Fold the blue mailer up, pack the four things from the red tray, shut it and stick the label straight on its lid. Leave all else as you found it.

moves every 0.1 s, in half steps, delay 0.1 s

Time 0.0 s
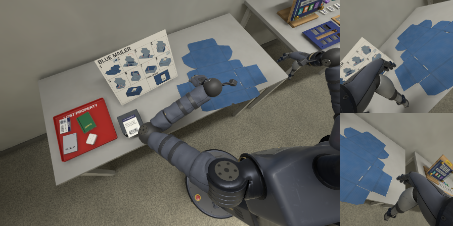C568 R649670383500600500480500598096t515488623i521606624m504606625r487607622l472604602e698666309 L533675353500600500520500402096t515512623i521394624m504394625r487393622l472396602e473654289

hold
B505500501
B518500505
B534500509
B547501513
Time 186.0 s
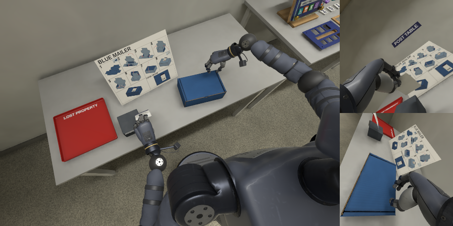C568 R556679388500600500400500509029t515525624i524569625m506569625r490540566l479540559e638632336 L467669316466559574521581445000t515459624i524448625m506448625r490457556l478458551e475655188

L562488588486508497500
L563488586486506497500
L563488586486506500500e485550617
L563488586486508500500e502548620
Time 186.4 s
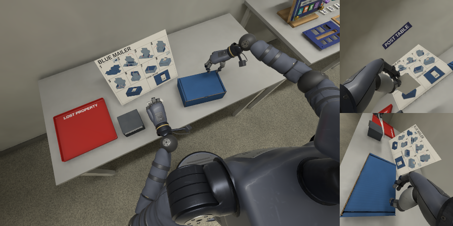C568 R556680388500600500400500509029t515525624i524569625m506569625r490540566l479540559e638632336 L480667335470566569520575436000t515459624i524448625m506448625r490457556l478458551e469666212

L563488586487508498500
L567490582490506498500
L573494577493506498500
L583500564501506499500e561526575
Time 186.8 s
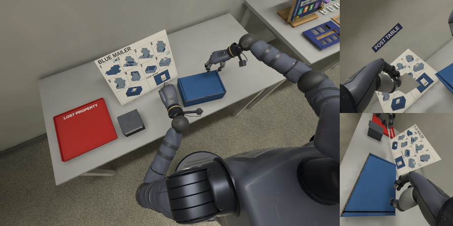C568 R556680388500600500400500509029t515525624i524569625m506569625r490540566l479540559e638632336 L495666352474572565517569430000t515459624i524448625m506448625r490457556l478458551e474674236

L592506550510506502500e574524548
L598512539515506505500e577522529
L601516533518508505500e557514531
L601518531518508505500e529504545
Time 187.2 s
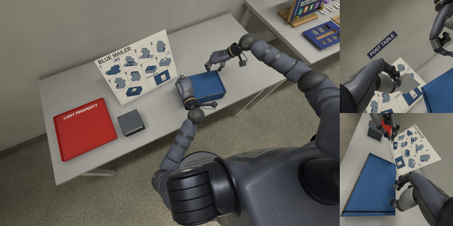C568 R556680388500600500400500509029t515525624i524569625m506569625r490540566l479540559e638632336 L516668362475565572512576436000t515459624i524448625m506448625r490457556l478458551e489678245

L598518531518506505500e520498553
L593516530517506503500e536500546
L586516526516506502500e547502535
L572514520513504502500e542500529
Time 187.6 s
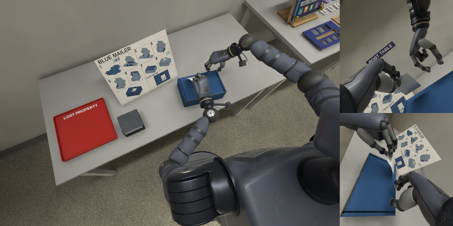C568 R556680388500600500400500509029t515525624i524569625m506569625r490540566l479540559e638632336 L538671369477553581507584447000t515459624i524448625m506448625r490457556l478458551e497678254

L556512515511504503500
L530522508
L508536500
L502540493
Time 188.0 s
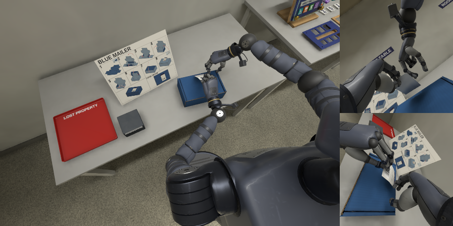C568 R556680388500600500400500509029t515525624i524569625m506569625r490540566l479540559e638632336 L543676370477550584505586450000t515459624i524448625m506448625r490457556l478458551e501678257

L502538487
L503540483
L503546480
L505542482
